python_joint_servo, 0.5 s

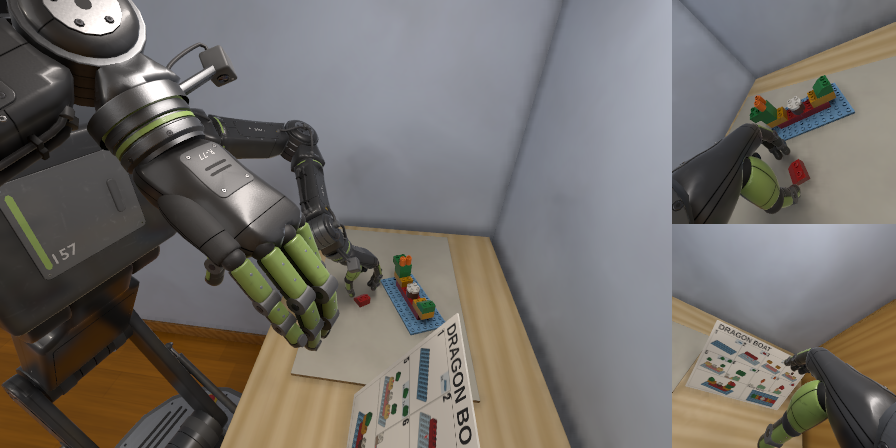R joints 107 27 -72 106 -105 103 -105, 463 -58 438, 0 0 -100, 100 0 0, 96, tips 15 -12 123, 21 106 124, 4 106 125, -13 107 122, -28 104 102. L joints 57 66 -89 117 29 -85 118, 409 363 57, 0 -1 -100, -58 -82 1, 44, tips 15 -17 124, 23 -76 126, 6 -77 125, -9 -40 66, -21 -39 60. Torso joints 442. Base. Camera 611 -230 648, -35 77 -54, 91 41 -1
right.servo_j([1.861, 0.471, -1.256, 1.855, -1.838, 1.795, -1.838])
right.gripper.move(0.096)
right.move_thumb(0.015, -0.012, 0.123)
right.move_index(0.021, 0.106, 0.124)
right.move_middle(0.004, 0.106, 0.125)
right.move_ring(-0.013, 0.107, 0.122)
right.move_little(-0.028, 0.104, 0.102)
left.servo_j([0.999, 1.152, -1.560, 2.036, 0.515, -1.488, 2.052])
left.gripper.move(0.044)
left.move_thumb(0.015, -0.017, 0.124)
left.move_index(0.023, -0.076, 0.126)
left.move_middle(0.006, -0.077, 0.125)
left.move_ring(-0.009, -0.040, 0.066)
left.move_little(-0.021, -0.039, 0.060)
torso.move(0.442)
base.move(0.000, 0.000, 0.000)

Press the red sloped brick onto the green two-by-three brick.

left.servo_j([0.943, 1.110, -1.580, 1.963, 0.456, -1.433, 2.067])
left.move_ring(-0.010, -0.040, 0.065)
left.move_little(-0.021, -0.039, 0.059)
